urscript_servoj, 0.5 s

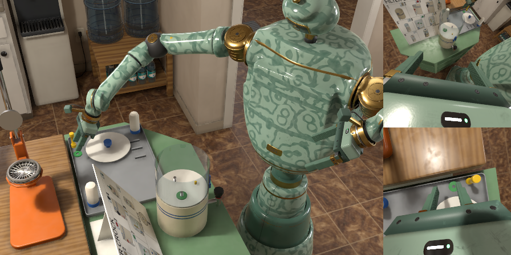R joints 62 70 -88 64 84 -42 -134, 483 -641 75, 40 -25 -88, -49 -87 2, 42. L joints 58 78 -25 135 -86 82 -35, 333 200 440, 26 -70 -66, -94 -35 0, 110. Torso joints 445. Base. Camera 1227 512 1266, -59 -48 -65, -64 77 2
servoj([1.0832, 1.2253, -1.5446, 1.1085, 1.4738, -0.7286, -2.3429]) # right
rq_move(157) # right
servoj([1.0173, 1.3628, -0.4396, 2.3551, -1.4940, 1.4226, -0.6164]) # left
rq_move(0) # left
set_torso([0.445])
set_base([0.000, 0.000, 0.0000])

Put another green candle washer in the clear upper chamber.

servoj([1.0447, 1.2122, -1.5379, 1.0327, 1.5101, -0.6680, -2.3982]) # right
servoj([1.0181, 1.3615, -0.4402, 2.3552, -1.4952, 1.4231, -0.6157]) # left
set_base([0.000, 0.000, 0.0003])
